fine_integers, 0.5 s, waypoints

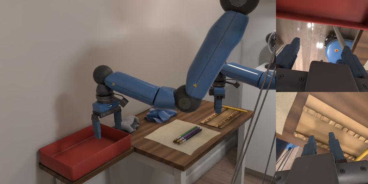R 390 -206 70, 0 1 -100, 65 -76 -1, 30. L 504 410 156, 0 0 -100, 0 -100 0, 94. Base. Camera -393 1121 702, 67 -66 -33, -71 -70 -5
39020,-20596,6978,-29335,-10892,-67,3003,50440,40959,15554,31410,1,-4,9400,0,0,0

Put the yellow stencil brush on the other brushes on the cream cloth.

38110,-35248,5424,-31325,-1711,55,3003,50437,40945,15562,31416,0,-3,9400,-10,-20,-2
